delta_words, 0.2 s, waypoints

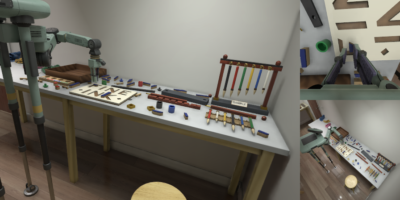R -367 374 1312, 0 100 1, -43 1 -90, 19. Base. Camera 1243, 3 36 93, 100 -8 0

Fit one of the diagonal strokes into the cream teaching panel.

R right 20 up 27 away 18 cw 8 open 19 B500500500
